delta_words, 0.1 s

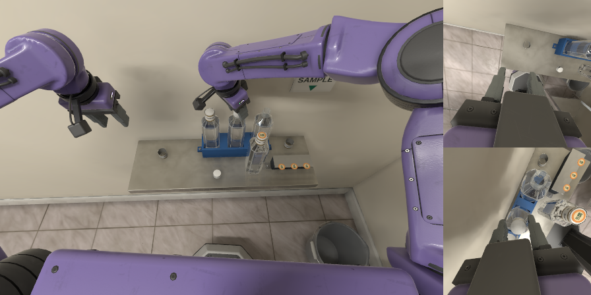R 52 476 426, 28 94 21, 60 0 -80, 42. L -275 404 328, 0 98 21, 100 0 4, 44. Base. Head 3 59. Camera 705, 0 85 52, 100 0 0

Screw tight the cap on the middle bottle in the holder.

R left 1 up 1 near 1 ccw 5 L near 1 B500500500 E500500
